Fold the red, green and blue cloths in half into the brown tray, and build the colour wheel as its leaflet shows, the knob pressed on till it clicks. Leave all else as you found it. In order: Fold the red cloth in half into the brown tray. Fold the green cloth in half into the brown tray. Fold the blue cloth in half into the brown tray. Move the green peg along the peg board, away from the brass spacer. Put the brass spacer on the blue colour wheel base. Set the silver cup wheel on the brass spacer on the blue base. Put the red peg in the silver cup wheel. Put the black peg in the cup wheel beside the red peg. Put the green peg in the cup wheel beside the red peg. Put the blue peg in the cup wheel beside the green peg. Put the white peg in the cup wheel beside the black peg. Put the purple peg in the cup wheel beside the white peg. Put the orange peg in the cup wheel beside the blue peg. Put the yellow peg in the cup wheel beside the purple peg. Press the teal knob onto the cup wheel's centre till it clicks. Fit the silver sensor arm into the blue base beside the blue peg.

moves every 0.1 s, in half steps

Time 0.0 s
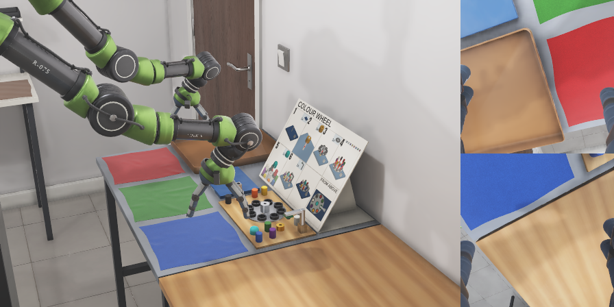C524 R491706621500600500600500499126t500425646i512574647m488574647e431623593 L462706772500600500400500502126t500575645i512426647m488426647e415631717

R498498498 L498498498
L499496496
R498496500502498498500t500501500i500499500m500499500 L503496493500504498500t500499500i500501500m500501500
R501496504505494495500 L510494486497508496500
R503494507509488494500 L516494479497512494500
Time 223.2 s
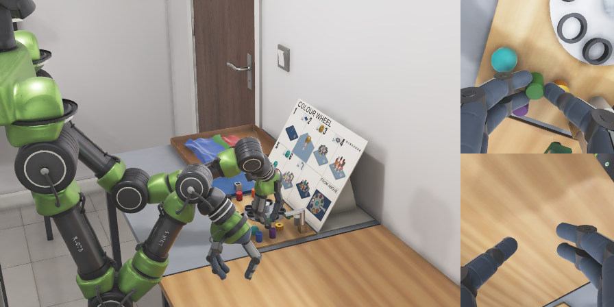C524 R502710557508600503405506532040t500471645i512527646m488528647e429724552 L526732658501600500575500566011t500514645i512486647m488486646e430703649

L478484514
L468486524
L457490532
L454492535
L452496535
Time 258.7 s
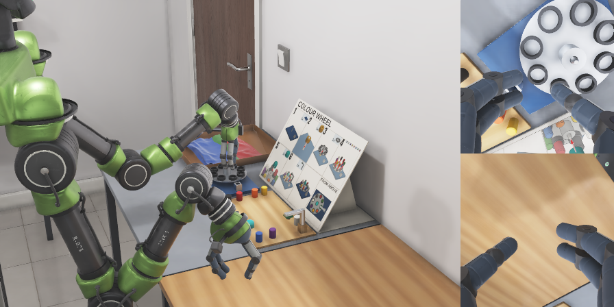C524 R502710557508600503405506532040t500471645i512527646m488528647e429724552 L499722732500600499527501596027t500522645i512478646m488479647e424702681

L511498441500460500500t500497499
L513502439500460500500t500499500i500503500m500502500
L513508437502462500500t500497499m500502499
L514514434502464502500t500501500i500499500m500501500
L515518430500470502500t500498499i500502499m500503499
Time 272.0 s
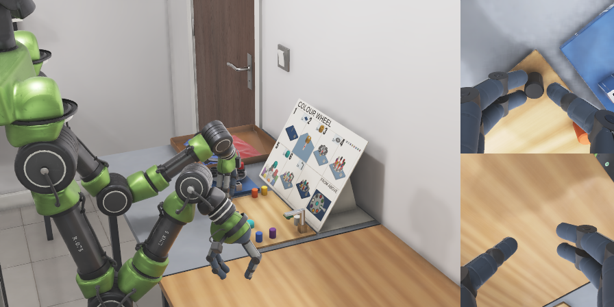C524 R502710557508600503405506532040t500471645i512527646m488528647e429724552 L497736703500600500540500592019t500518646i512482647m488482646e413714665

hold
Lt500495500i500505500m500505500
hold
Lt500495500i500505500
Lt500499500i500501500m500502500
Lt500496498i500503499m500502499
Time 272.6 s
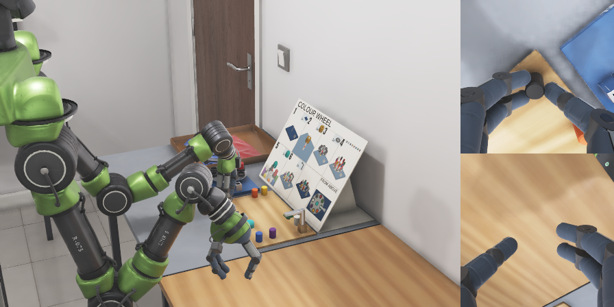C524 R502710557508600503405506532040t500471645i512527646m488528647e429724552 L497736703500600500540500592013t500515646i512485647m488485647e413714665

Lt500494497i500505498m500504498
hold
Lt500494498
Li500505498m500504499
hold
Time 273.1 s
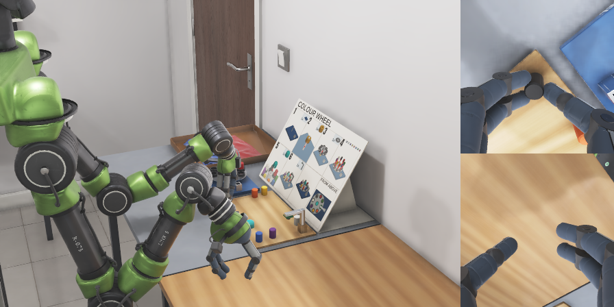C524 R502710557508600503405506532040t500471645i512527646m488528647e429724552 L497736703500600500540500592011t500514645i512485647m488486646e413714665

hold
L498494498
L498486498
L498474498
L498460500
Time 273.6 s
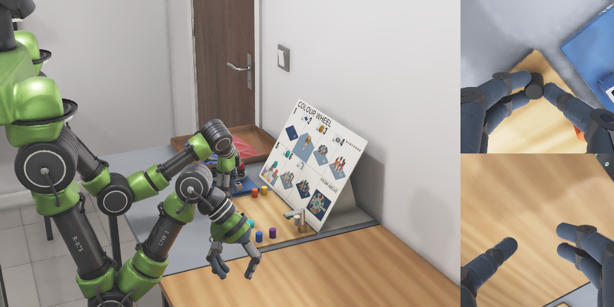C524 R502710557508600503405506532040t500471645i512527646m488528647e429724552 L497734703500600500540500592011t500514645i512485647m488486646e414714665

L499442506
L500430512
L501426526
L501432540
L503452558498500502500
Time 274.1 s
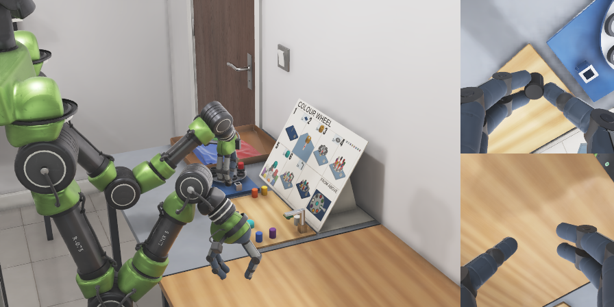C524 R502710557508600503405506532040t500471645i512527646m488528647e429724552 L497720706500600500540499592011t500514645i512485647m488486646e419710668

L503474573
L506488584
L505494595
L506496597
L506498597
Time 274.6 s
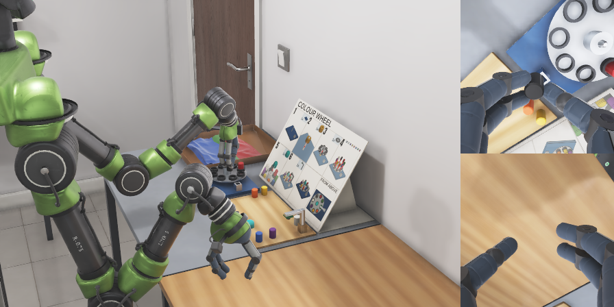C524 R502710557508600503405506532040t500471645i512527646m488528647e429724552 L498717725499600499540501592011t500514645i512485647m488486646e424704678

L505500595
L505502593500500500500
L505502591
L506506586
L505516582500500498500
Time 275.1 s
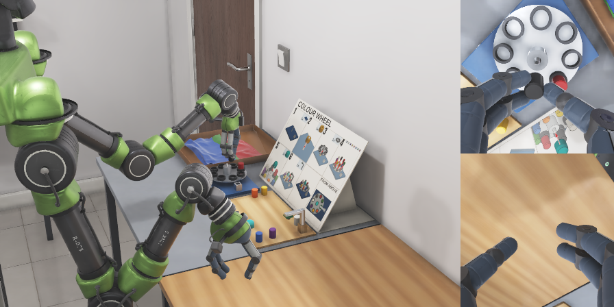C524 R502710557508600503405506532040t500471645i512527646m488528647e429724552 L500717743498600499540502592011t500514645i512485647m488486646e426697688

L504526577
L502532557
L500532535
L501526514
L499520504
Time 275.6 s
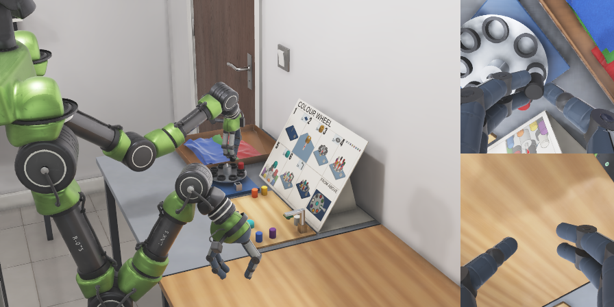C524 R502710557508600503405506532040t500471645i512527646m488528647e429724552 L501724757499600498540502591011t500514645i512485647m488486646e426693694

hold
hold
Lt500496499i500506498m500505498
hold
hold
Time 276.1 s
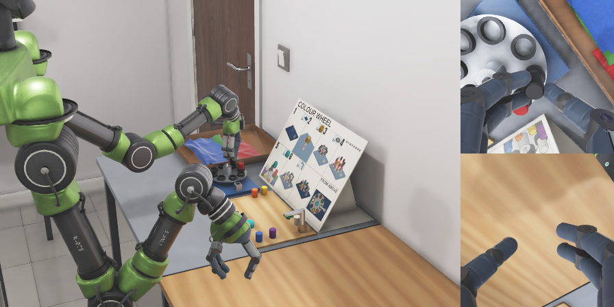C524 R502710557508600503405506532040t500471645i512527646m488528647e429724552 L501726757499600499540502592011t500514645i512485647m488486646e426694693

hold
hold
L499498496
hold
hold
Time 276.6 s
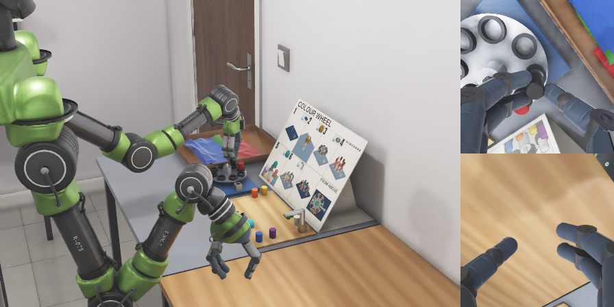C524 R502710557508600503405506532040t500471645i512527646m488528647e429724552 L501726757499600499540501592011t500514646i512486647m488487646e426694693

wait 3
L498500498502500500500
L498502498504498499500
L497504496506498497500
L498506498
L498508498
